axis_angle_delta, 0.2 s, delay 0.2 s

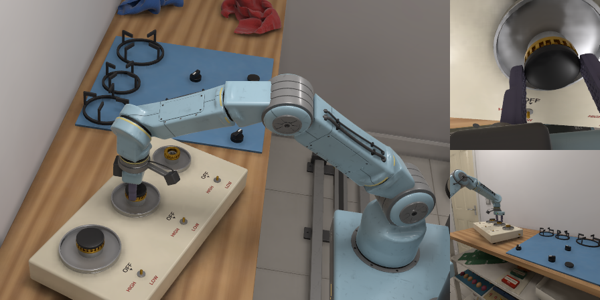R 666 78 119, 1 0 -100, 1 -100 0, 48. Base. Camera 425 1242 1252, 3 -77 -64, -99 -12 9

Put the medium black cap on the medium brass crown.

position: 0.0 0.0 0.0; rotation: 0.47 -0.50 -0.73 0.1; gripper: 6.3
base: 0.0 0.0 0.0
